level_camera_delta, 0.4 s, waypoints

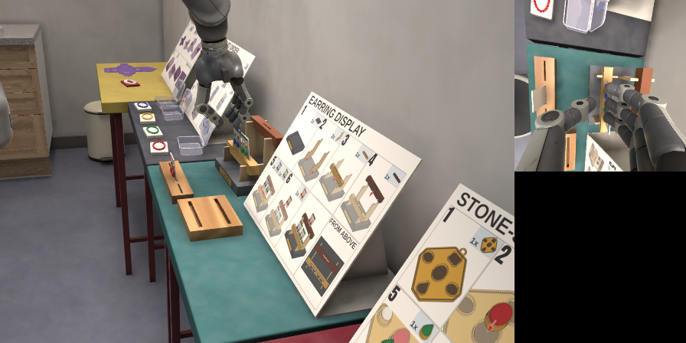R -65 376 1248, 13 97 21, 92 -20 33, 14, tips 0 -19 176, 30 17 178, 0 18 178, -30 18 178. Base. Camera 1338, 1 38 92, 100 -4 0

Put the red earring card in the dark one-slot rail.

R375556435483507496501t500500500i500500500m500500500r500500500 B500500500
